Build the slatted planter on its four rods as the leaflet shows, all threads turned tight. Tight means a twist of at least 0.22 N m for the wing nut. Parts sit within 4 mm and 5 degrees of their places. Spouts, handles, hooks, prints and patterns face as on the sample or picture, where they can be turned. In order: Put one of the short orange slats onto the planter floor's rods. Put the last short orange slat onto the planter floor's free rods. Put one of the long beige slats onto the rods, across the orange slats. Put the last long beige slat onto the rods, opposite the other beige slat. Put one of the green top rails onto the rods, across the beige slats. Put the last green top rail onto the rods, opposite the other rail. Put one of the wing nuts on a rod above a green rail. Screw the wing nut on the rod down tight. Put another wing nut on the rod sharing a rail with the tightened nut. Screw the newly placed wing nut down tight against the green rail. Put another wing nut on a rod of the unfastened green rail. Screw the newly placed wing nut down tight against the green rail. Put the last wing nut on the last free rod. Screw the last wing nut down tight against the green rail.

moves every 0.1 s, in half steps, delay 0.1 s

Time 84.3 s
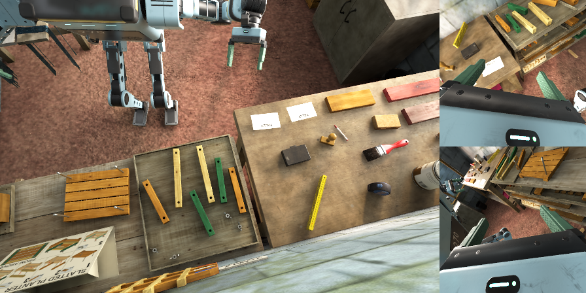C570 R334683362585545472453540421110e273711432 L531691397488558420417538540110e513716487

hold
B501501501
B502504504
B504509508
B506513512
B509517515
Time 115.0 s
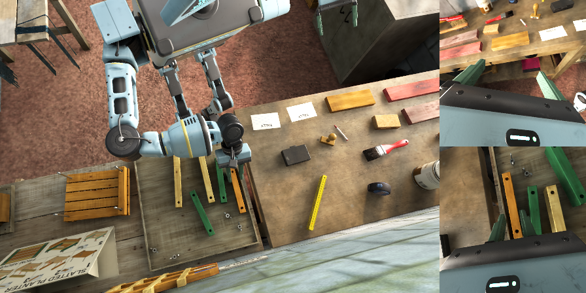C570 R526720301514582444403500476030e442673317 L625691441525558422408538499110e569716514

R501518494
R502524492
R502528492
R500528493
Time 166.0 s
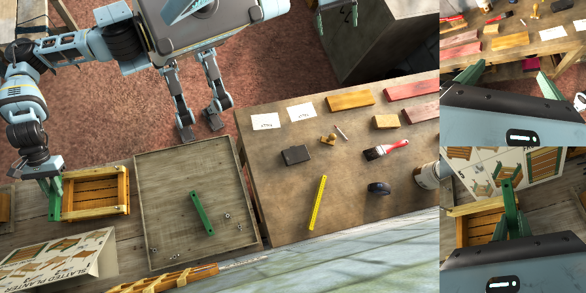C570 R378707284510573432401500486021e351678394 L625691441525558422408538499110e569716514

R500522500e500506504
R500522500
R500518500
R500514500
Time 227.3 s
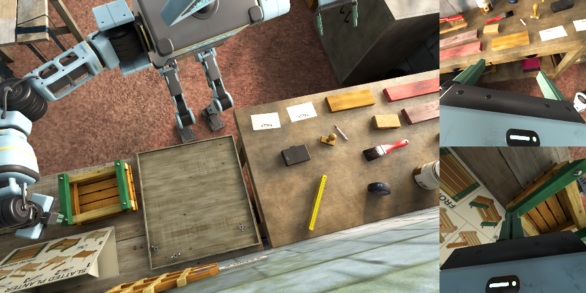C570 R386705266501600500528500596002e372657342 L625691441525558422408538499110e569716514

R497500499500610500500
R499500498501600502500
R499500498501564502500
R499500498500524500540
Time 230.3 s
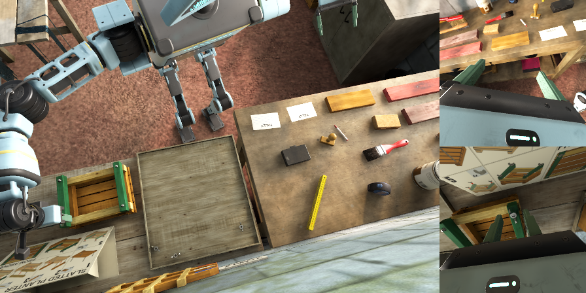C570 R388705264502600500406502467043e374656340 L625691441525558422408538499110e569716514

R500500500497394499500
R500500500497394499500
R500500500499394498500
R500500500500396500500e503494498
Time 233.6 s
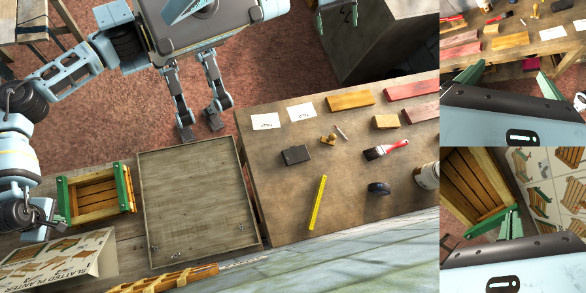C570 R388705264501600500489500401002e374656340 L625691441525558422408538499110e569716514

R499516503503556498500
hold
R501516502502504499500
hold
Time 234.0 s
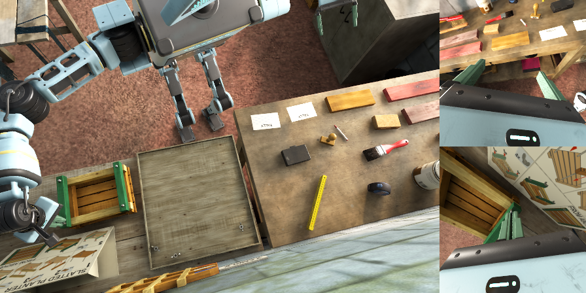C570 R388705264501600500457500410002e374656340 L625691441525558422408538499110e569716514

hold
R499516503500500500500
R499516503498504501500
R499516503500528500500
R499516503502552499500
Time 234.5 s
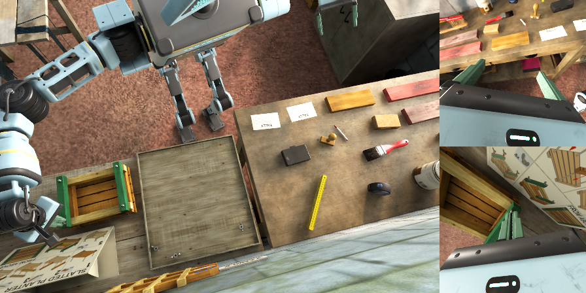C570 R388705264500600498456499410002e374656340 L625691441525558422408538499110e569716514

R499516503502562499500
R501516502501560497500
R501516502501538497500
R502516503501514497500
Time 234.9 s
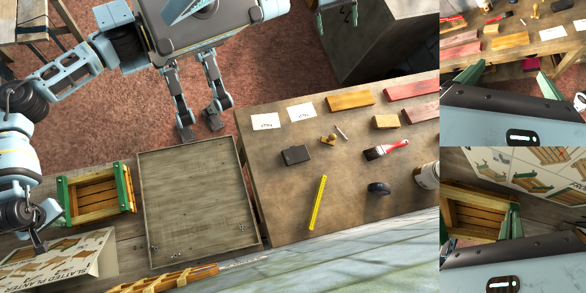C570 R388705264500600498424498435002e374657340 L625691441525558422408538499110e569716514

R500516504501504497500
hold
hold
R501516502501530497500e498498504
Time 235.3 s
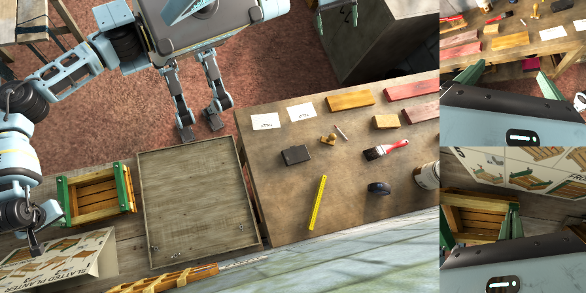C570 R388705264499600498420499441002e374657340 L625691441525558422408538499110e569716514

R501516502501560497500e499496506
R502516503501572497500
R500514504501570497500
R499514503501544497500
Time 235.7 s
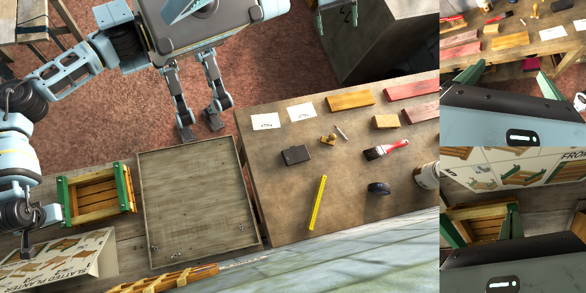C570 R388705264499600499404499472002e374656340 L625691441525558422408538499110e569716514

R499514503499516498500
R501514502499504498500
hold
hold
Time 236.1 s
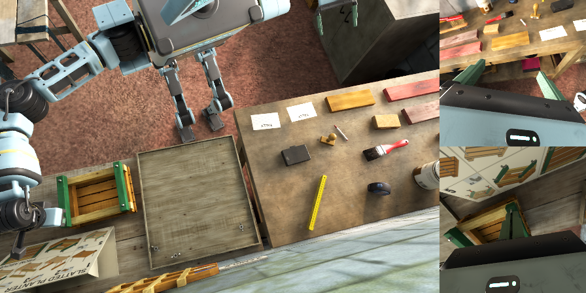C570 R388705264500600499400500491002e374656340 L625691441525558422408538499110e569716514

R499514503499530498500
R499514503499560498500
R501514502499572498500
R501514502499568498500
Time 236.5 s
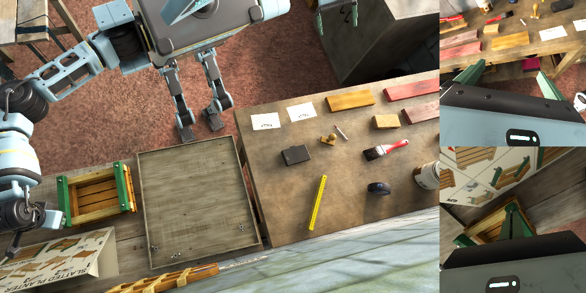C570 R388705264500600498401500513002e374656340 L625691441525558422408538499110e569716514

R501514502499544498500
hold
R501514502500504500500
hold
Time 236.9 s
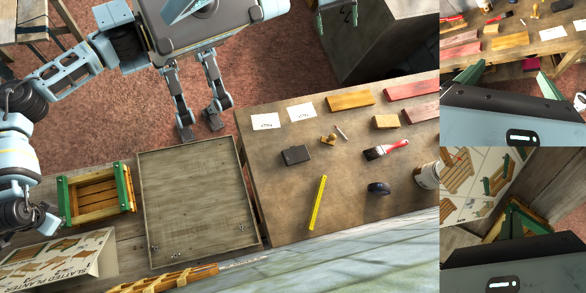C570 R388705264501600498410501544002e373656341 L625691441525558422408538499110e569716514

hold
R501514502500530500500
R501514502500560500500
R501514502500572500500e498498504 Le501500502
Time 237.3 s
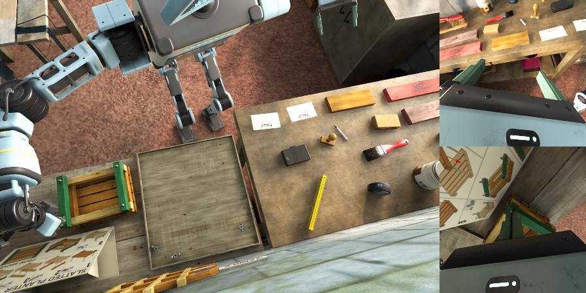C570 R388705264500600498415501552002e373657341 L625691441525558422408538499110e569716514

R501514502500570500500e498496504
R501514502500544500500
hold
hold
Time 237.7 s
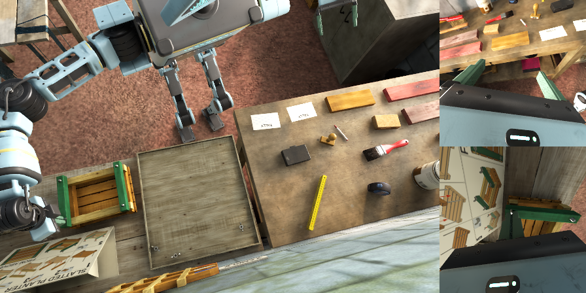C570 R388705264500600498446502584002e373656341 L625691441525558422408538499110e569716514

hold
hold
R503514501502526499500
R501514502502550499500
R503514501501558497500
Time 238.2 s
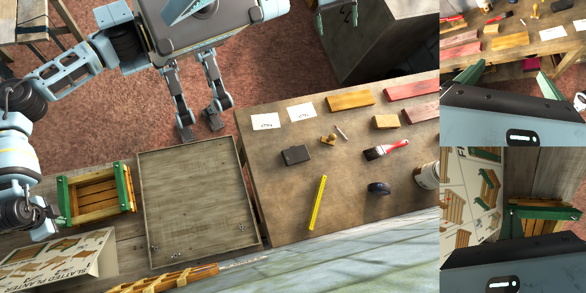C570 R388705264500600498453502588002e373656341 L625691441525558422408538499110e569716514

R503514501501554497500
R503514501501536497500
hold
hold
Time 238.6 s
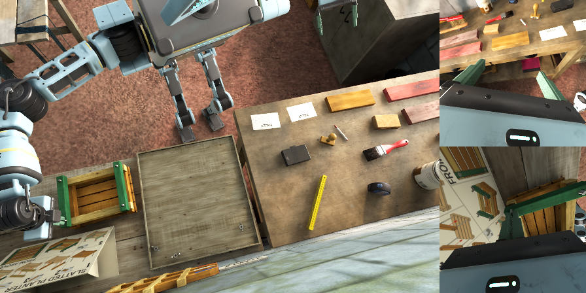C570 R388705264499600497487503599002e373656341 L625691441525558422408538499110e569716514

hold
hold
R503514501501530497500
R503514501501560497500
R503514501501572497500
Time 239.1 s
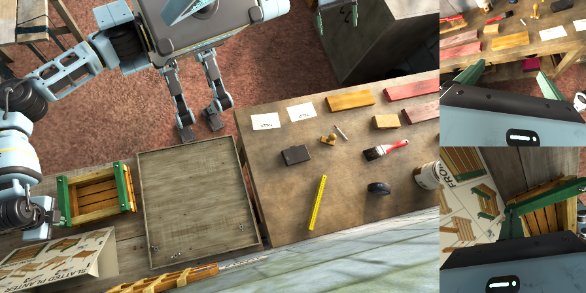C570 R388705264499600497496503600002e373656341 L625691441525558422408538499110e569716514

R503514501501570497500
R502514499501546497500
hold
hold
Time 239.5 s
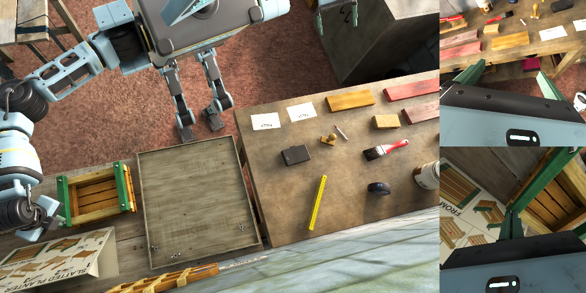C570 R388705264498600498540503592002e373656341 L625691441525558422408538499110e569716514

hold
hold
R502514499500540496500
R502514499500574496500e499498506
R502514499500558496500
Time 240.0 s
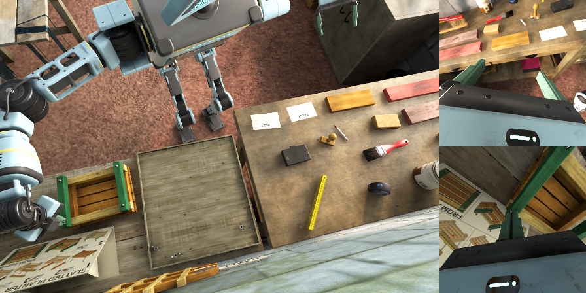C570 R388705264498600498551503586002e373656341 L625691441525558422408538499110e569716514

hold
hold
hold
hold
R502514499498524497500
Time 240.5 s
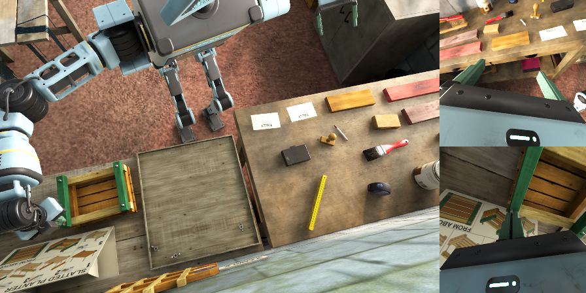C570 R388705264498600499570502571002e374656340 L625691441525558422408538499110e569716514

R502514499498544497500
R502514499498534497500
hold
hold
